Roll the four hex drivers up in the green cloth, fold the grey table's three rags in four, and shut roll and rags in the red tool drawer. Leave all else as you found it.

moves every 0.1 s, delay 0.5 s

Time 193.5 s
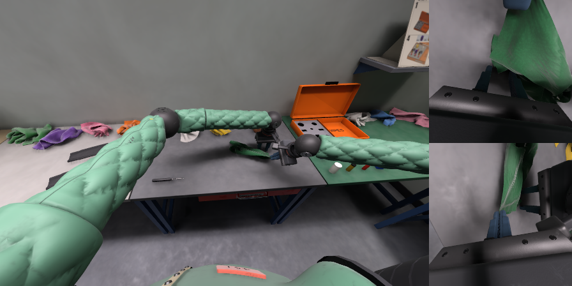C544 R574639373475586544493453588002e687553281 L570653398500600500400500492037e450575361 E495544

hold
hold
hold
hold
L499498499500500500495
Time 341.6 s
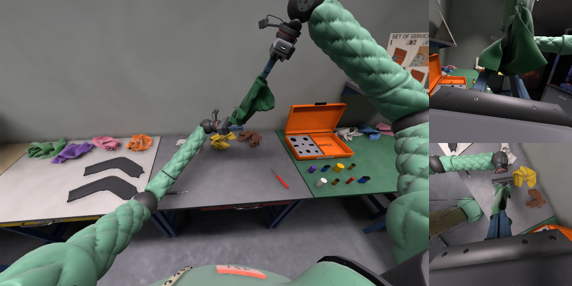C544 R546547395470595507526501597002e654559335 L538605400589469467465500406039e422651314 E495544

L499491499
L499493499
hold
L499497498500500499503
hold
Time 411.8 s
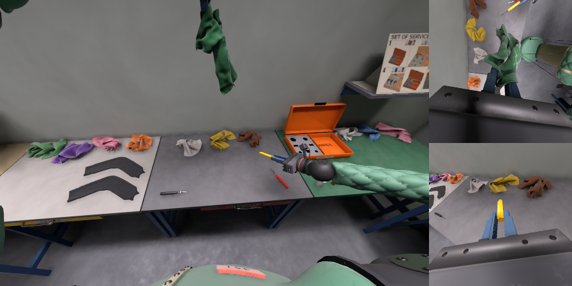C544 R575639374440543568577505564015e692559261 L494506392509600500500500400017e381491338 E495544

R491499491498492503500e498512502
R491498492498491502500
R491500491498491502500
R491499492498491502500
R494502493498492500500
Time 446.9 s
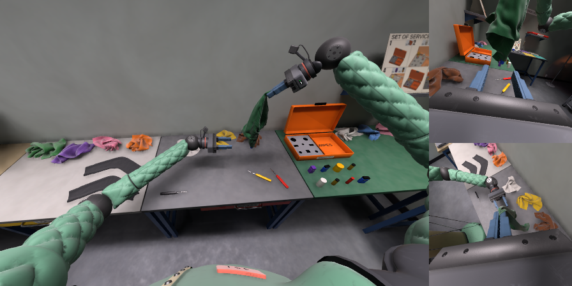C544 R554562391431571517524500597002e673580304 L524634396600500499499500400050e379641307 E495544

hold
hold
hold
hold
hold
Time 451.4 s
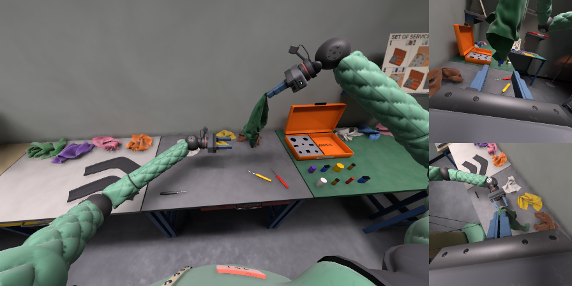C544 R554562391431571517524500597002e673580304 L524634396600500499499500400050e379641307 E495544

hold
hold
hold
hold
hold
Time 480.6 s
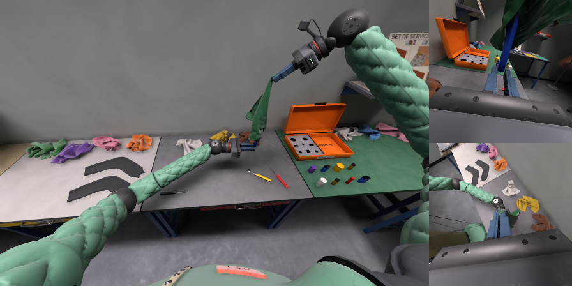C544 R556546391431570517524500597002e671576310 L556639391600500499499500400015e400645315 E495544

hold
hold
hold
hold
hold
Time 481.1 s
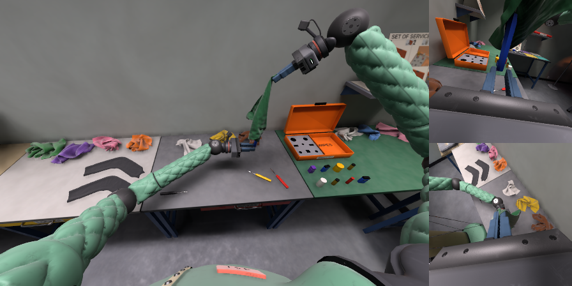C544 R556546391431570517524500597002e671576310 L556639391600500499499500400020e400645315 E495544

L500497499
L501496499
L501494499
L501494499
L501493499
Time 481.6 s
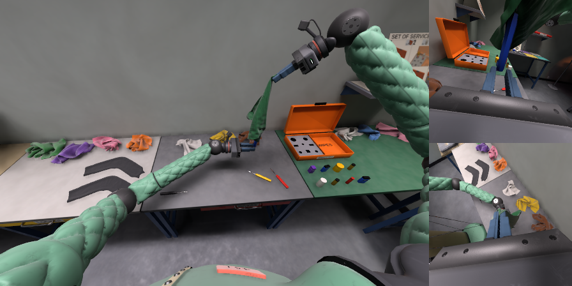C544 R556546391431570517524500597002e671576310 L556639391600500499499500400020e400645315 E495544

L501494498
L500495499
L500496499
hold
hold
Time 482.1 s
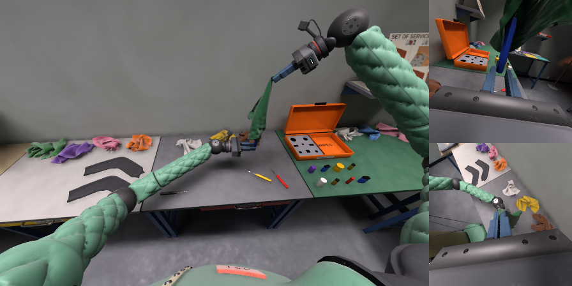C544 R556546391431570517524500597002e671576310 L556637391600500499499500400020e400644316 E495544

hold
hold
hold
hold
hold
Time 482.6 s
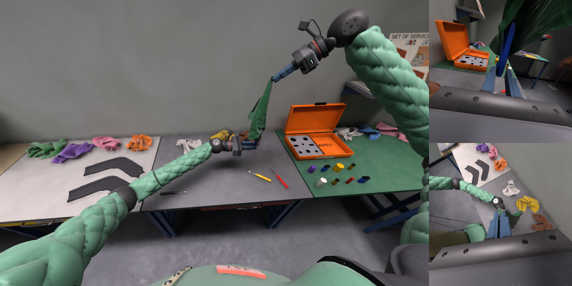C544 R556546391431570517524500597002e671576310 L557636391600500499499500400020e400643316 E495544

hold
hold
hold
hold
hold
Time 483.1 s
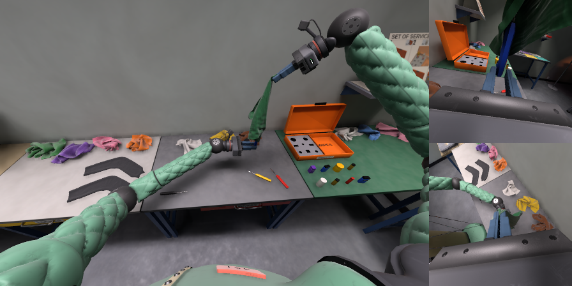C544 R556546391431570517524500597002e671576310 L557636391600500499499500400020e400643316 E495544

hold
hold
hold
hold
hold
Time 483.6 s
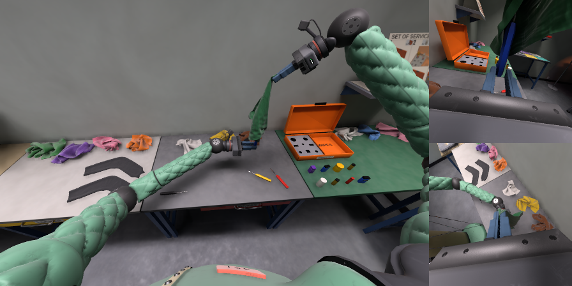C544 R556546391431570517524500597002e671576310 L557636391600500499499500400020e400643316 E495544

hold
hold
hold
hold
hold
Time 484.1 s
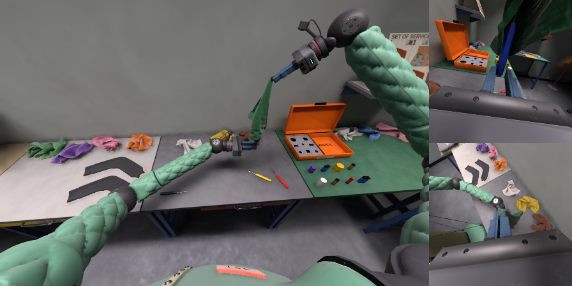C544 R556546391431570517524500597002e671576310 L557636391600500499499500400020e400643316 E495544

L499497499
L500495499
L501494498
L501494498
L501495499
L500495499
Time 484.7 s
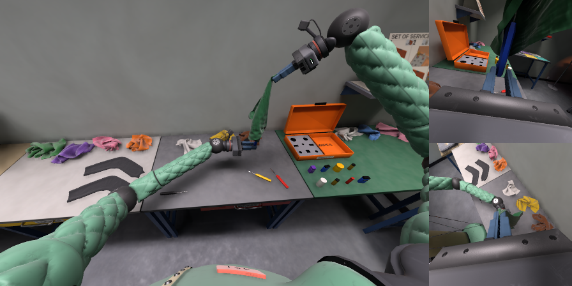C544 R556546391431570517524500597002e671576310 L557636391600500499499500400020e400643316 E495544

hold
hold
hold
L500498499500500500480
hold
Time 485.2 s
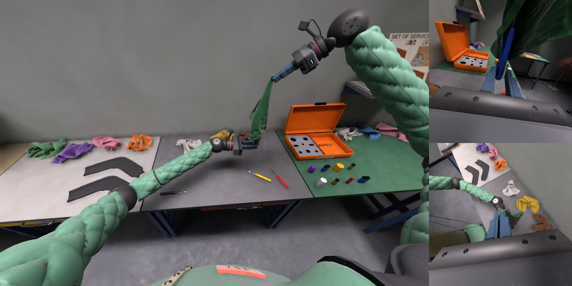C544 R556546391431570517524500597002e671576310 L558634392600500499499500400020e401643317 E495544

hold
hold
hold
hold
hold
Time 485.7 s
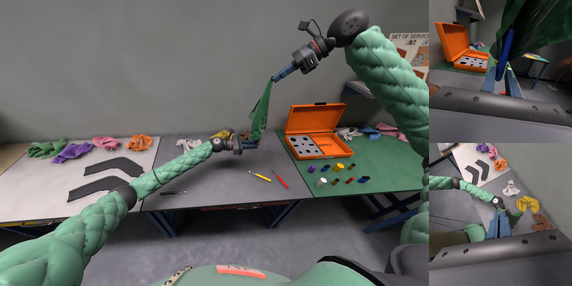C544 R556546391431570517524500597002e671576310 L558633391600500499499500400015e401642318 E495544

hold
hold
hold
hold
hold
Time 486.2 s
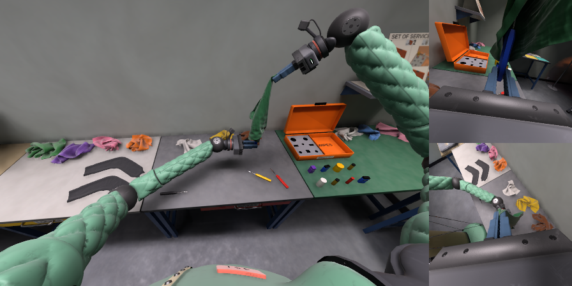C544 R556546391431570517524500597002e671576310 L558633391600500499499500400015e401642318 E495544

hold
R499496499
R499494499e497498505
R499492499
R499490498
R499489498
R499488498
R499489499
R500488499
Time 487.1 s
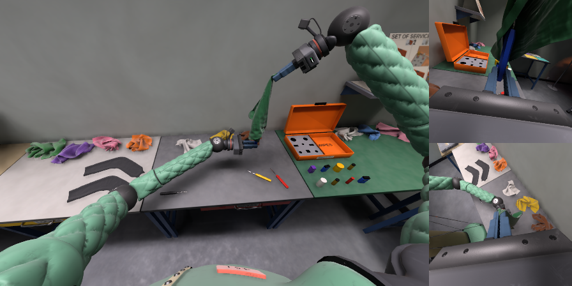C544 R556545391431570517524500597002e671574310 L558633391600500499499500400015e401642318 E495544

R500488498
R500488498
R499488498
R499487498
R499488498
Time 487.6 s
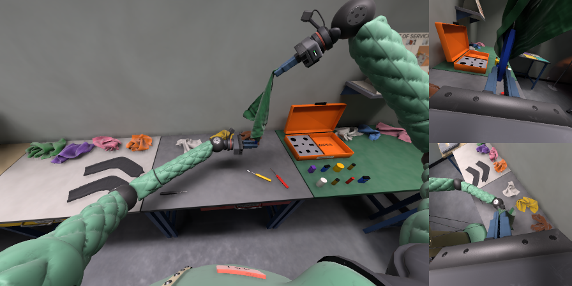C544 R556540391431571517524500597002e670573312 L558633391600500499499500400015e401642318 E495544

R499489499
R499489499
R500489499
R500489498
R499489498
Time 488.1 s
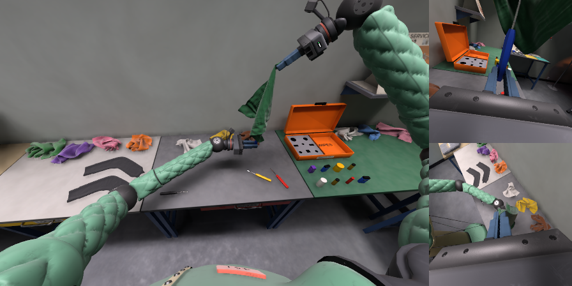C544 R556535391431570517524500597002e669571314 L558633391600500499499500400015e401642318 E495544

R499490498
R499493499
R499495499
hold
hold
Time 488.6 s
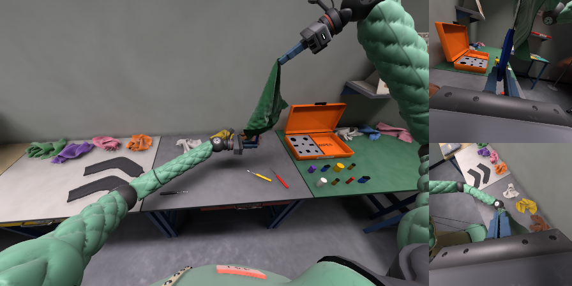C544 R557530391431570517524500597002e668570316 L558633391600500499499500400015e401642318 E495544

hold
hold
hold
hold
hold
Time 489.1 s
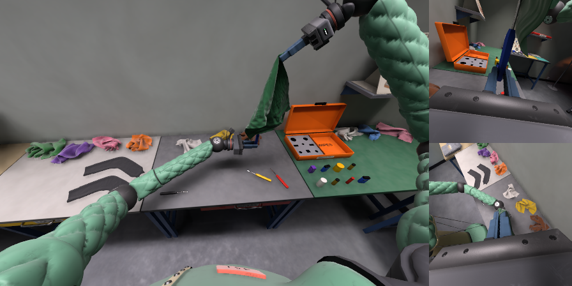C544 R557529391431570517524500597002e667569317 L558633391600500499499500400015e401642318 E495544

hold
hold
hold
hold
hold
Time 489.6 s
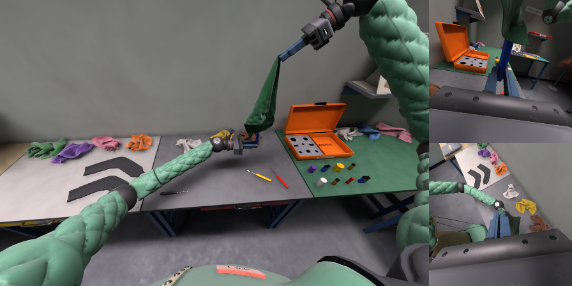C544 R557529391431570517524500597002e667569317 L558633391600500499499500400015e401642318 E495544

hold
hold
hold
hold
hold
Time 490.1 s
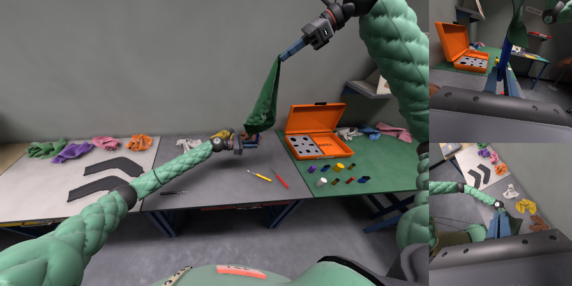C544 R557529391431570517524500597002e667569317 L558633391600500499499500400015e401642318 E495544

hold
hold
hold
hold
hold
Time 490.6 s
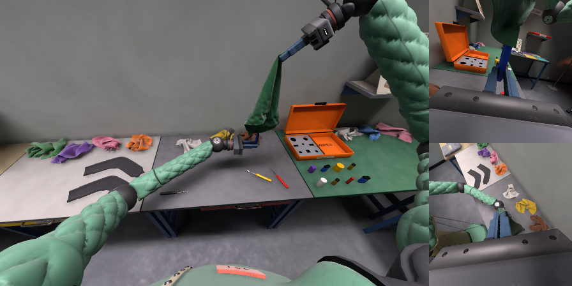C544 R557529391431570517524500597002e667569317 L558633391600500499499500400015e401642318 E495544

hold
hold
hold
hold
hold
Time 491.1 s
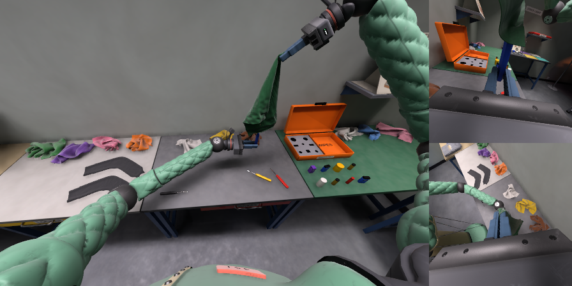C544 R557529391431570517524500597002e667569317 L558633391600500499499500400015e401642318 E495544

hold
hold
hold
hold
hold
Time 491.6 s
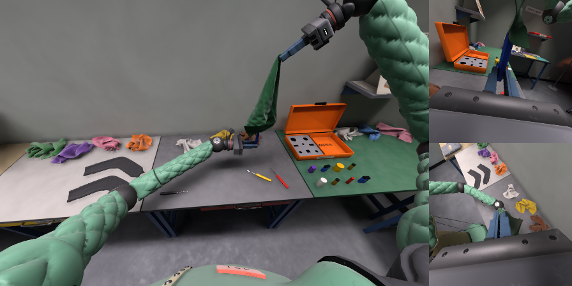C544 R557529391431570517524500597002e667569317 L558633391600500499499500400015e401642318 E495544

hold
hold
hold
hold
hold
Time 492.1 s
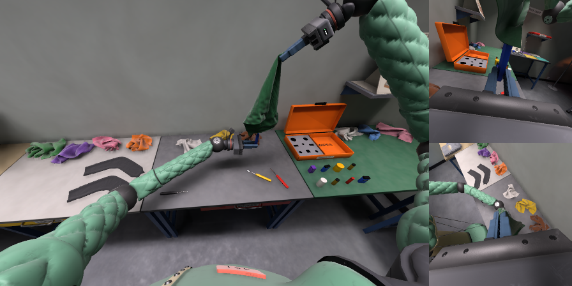C544 R557529391431570517524500597002e667569317 L558633391600500499499500400015e401642318 E495544

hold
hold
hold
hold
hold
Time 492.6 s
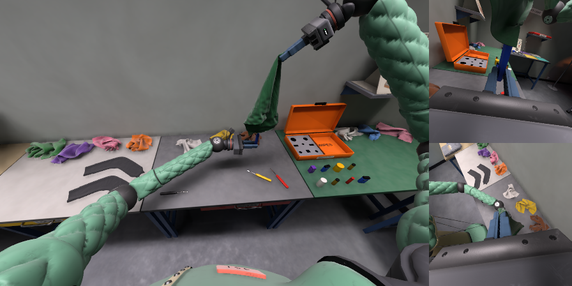C544 R557529391431570517524500597002e667569317 L558633391600500499499500400015e401642318 E495544

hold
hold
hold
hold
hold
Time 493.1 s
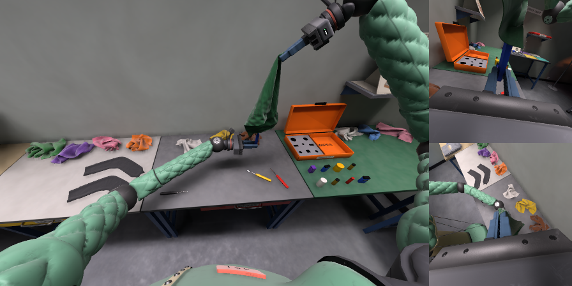C544 R557529391431570517524500597002e667569317 L558633391600500499499500400015e401642318 E495544

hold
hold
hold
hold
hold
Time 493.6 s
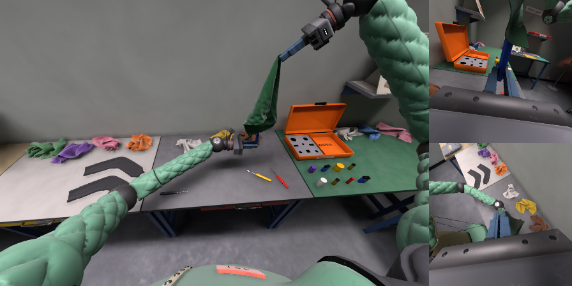C544 R557529391431570517524500597002e667569317 L558633391600500499499500400015e401642318 E495544

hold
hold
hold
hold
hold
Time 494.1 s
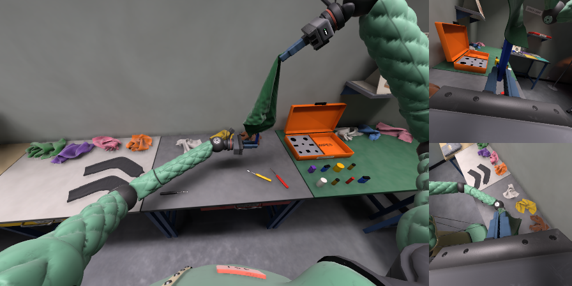C544 R557529391431570517524500597002e667569317 L558633391600500499499500400015e401642318 E495544

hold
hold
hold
R499497498 L499499499
R499496498
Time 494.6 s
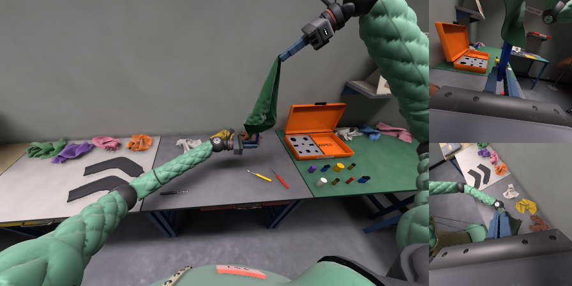C544 R557529391431570517524500597002e667569317 L558633391600500499499500400015e401642318 E495544

R499495498 L499500498
R498493498 L499501498
R498492498 L499502499
R498491498 L499503499
R499491499 L499503499
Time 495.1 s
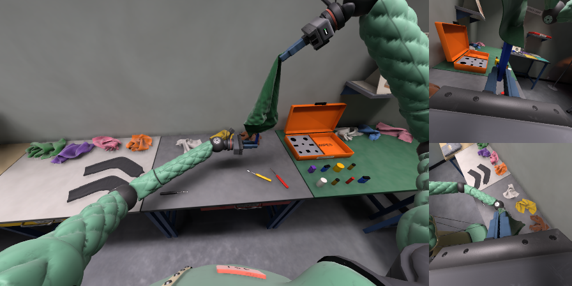C544 R557529391431570517524500597002e667569317 L558633391600500499499500400015e401642318 E495544

R499491499 L499503499
R499490498 L499502499
R498490498 L499503498
R498490498 L499503499
R498491499 L499503499e506500501
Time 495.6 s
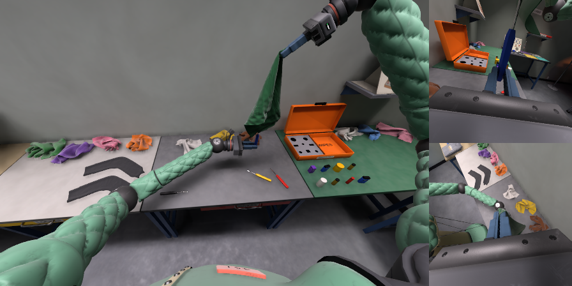C544 R557525391431570517524500597002e666568319 L558635391600500499499500400015e401644317 E495544

R499491499 L499502499
R499491498 L499503499
R499490498 L499503499
R499490498 L499502499
R499491498 L499502499
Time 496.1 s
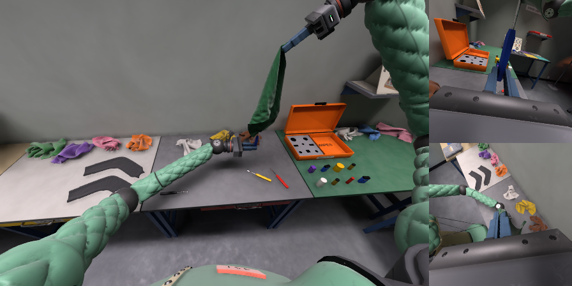C544 R557522391431570517524500597002e665566321 L558638391600500499499500400015e402645316 E495544

R498493498 L499503498
R498494499
R499495499 L499500499
hold
hold
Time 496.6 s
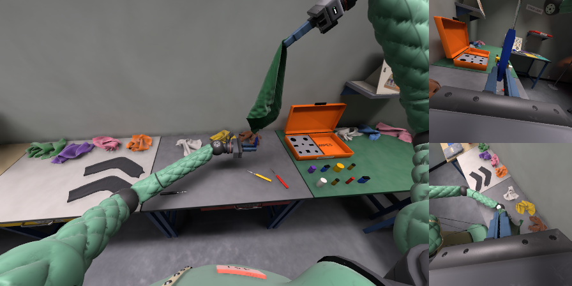C544 R557518391431570517524500597002e664565322 L558640391600500499499500400015e402646315 E495544

R498498498 L499498498
hold
hold
hold
hold
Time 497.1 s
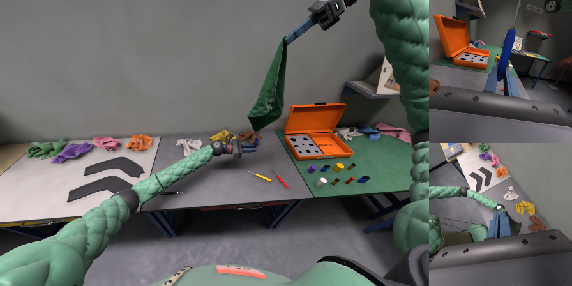C544 R557517391431570517524500597002e664564323 L558641391600500499499500400015e403646314 E495544

hold
hold
hold
hold
hold
